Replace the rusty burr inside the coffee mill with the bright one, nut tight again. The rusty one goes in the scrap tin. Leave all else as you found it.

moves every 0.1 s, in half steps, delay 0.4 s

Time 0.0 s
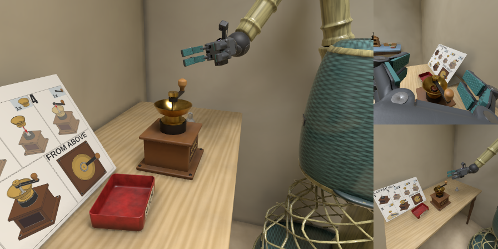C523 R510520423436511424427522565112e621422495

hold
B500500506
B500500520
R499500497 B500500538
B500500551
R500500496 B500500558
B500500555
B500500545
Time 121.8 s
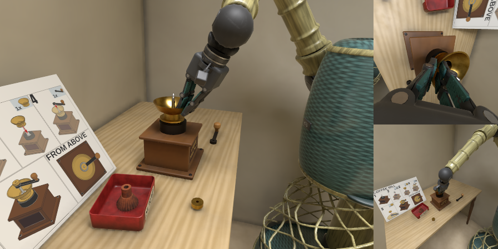C523 R503550398461588527425452546009e567443479

R500504500
R501508498
R501498498500500500500
hold
hold
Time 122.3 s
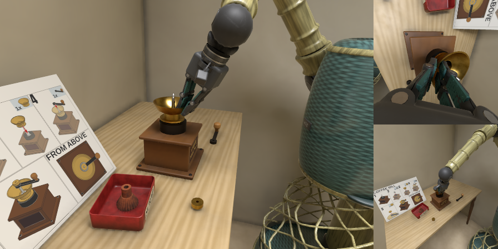C523 R503550398461588527425453546009e567443481

hold
hold
R500500500
R500500500
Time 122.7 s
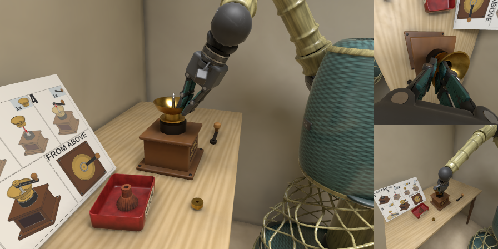C523 R502550398462589526424454546009e567443481

R499502497502500501500
R497502496
R502502496502500501500
R504502500
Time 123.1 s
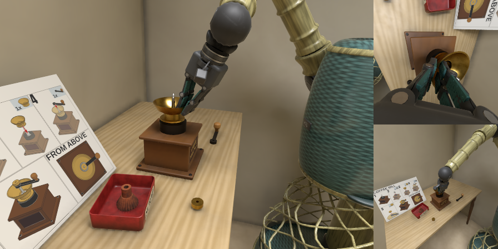C523 R502550398462589526424454546009e567443481

R505502503
R504502506
R499502506
R495502506
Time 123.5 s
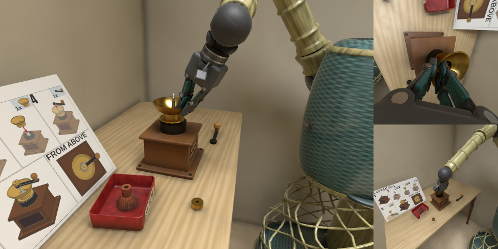C523 R502550398462588527425453546009e567443479

R493500501
R495498497
R496500494
R499502493
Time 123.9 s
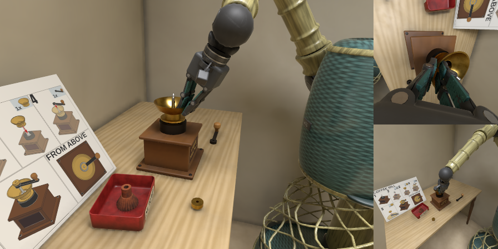C523 R503550399461588527424453546009e567443480

R504504493
R504502496
R503500499
R499500502
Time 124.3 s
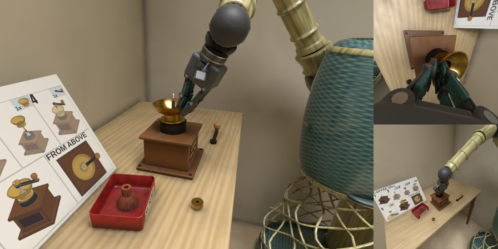C523 R502550398463588528424454546009e566443480

hold
hold
hold
R498502499
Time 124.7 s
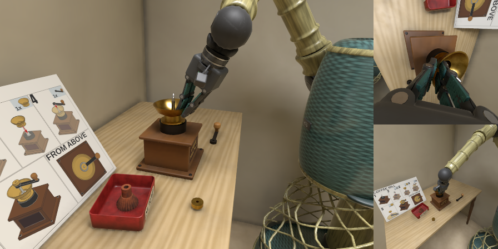C523 R503551398462588528425453546009e567443479

R501506498499500502500
R501510498
R498512499
R498500499500500500500
hold
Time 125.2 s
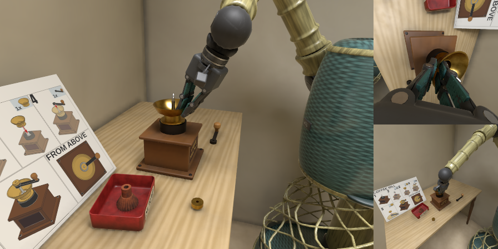C523 R502551398462588528424453546009e567443479

hold
hold
hold
hold
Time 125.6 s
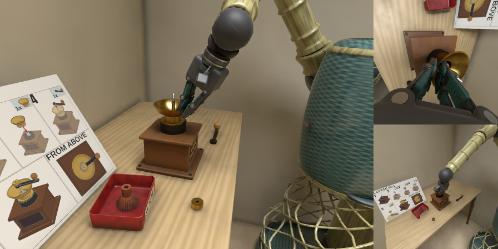C523 R503552398461588528425452546009e567443479

R500498500
hold
hold
hold
R500500500500500500523
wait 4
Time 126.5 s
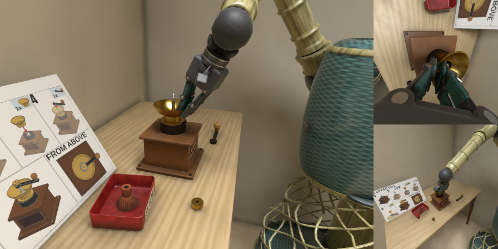C523 R503552398461588527425452546009e567443479

hold
R501498498
R507482495498500499500
R516464490
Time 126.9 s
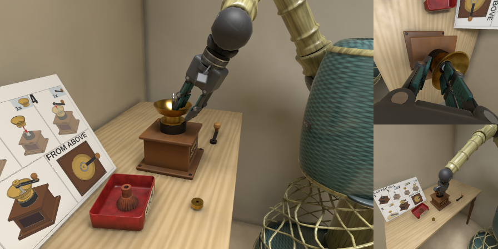C523 R503552398461588527425453546032e567443479

R528442489493510501500
R538430490487524503500
R539446506478544505500
R534474521471558505500e539474528
R523498534468566506500e532480529
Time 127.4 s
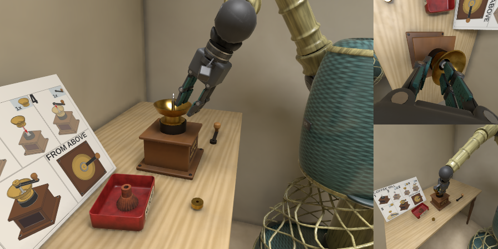C523 R505546397462588527425453547032e569441480

R519514538469568505500
R517522538471568504500
R516526539471568504500
R516532539472570502500
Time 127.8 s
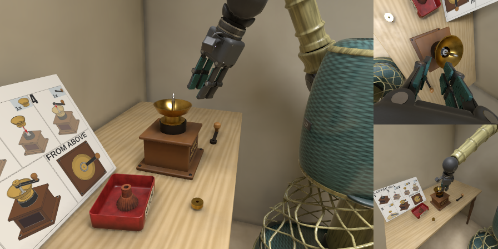C523 R513537399466591523450462578032e578435484

R516534539475570501500
R516536539478570500500
R516538539478572500500
R516540539479572498500
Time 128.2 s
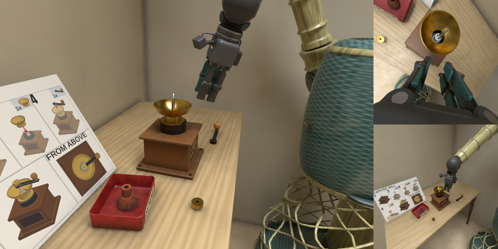C523 R516542408474595517498481598032e585431489

R516542539479572497500
R514544538482572496500
R516544539485572495500
R517544538485572495500
